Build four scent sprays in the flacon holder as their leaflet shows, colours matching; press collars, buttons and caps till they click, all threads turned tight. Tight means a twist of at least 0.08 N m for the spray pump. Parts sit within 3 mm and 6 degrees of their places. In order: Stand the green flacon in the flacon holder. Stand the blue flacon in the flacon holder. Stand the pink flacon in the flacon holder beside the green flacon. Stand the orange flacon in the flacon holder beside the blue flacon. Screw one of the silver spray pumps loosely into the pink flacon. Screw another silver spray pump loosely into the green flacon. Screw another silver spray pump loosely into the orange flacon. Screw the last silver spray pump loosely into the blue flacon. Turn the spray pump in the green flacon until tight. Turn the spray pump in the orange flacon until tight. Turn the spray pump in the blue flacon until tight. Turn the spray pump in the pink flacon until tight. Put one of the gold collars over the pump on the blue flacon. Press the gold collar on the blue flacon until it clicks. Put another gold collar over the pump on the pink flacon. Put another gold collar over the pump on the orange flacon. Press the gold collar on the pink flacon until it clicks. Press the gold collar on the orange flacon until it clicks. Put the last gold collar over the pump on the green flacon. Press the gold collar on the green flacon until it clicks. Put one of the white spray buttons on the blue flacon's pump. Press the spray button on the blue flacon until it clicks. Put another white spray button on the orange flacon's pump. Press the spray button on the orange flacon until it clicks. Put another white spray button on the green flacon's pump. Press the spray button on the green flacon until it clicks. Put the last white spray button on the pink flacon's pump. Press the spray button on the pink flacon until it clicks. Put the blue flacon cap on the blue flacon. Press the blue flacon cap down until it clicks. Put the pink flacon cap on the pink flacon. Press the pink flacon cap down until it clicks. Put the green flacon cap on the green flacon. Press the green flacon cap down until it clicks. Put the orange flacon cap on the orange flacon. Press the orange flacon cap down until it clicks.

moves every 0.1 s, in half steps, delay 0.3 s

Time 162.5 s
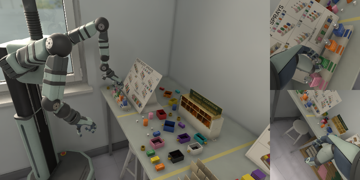C527 R442653427500600500582500557048t513509605i520569605m506570605r492533555e429542419 L471657556499600499402499482027t513481605i519441605m505441605r492467555e447540545

L500498502502408500500
L500500502502400500500
L500500502502396498500
R498498502 L500500502500396498500
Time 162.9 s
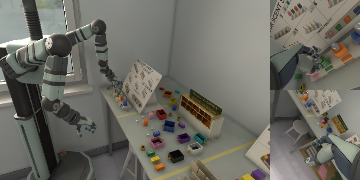C527 R442653427500600500582500557048t513509605i520569605m506570605r492533555e429542419 L471657556499600500427499431027t513481605i519441605m505441605r492467555e445542529

L498500502500396500500
L498498502500394500500
L498500502500396500500
L498500500500394500500
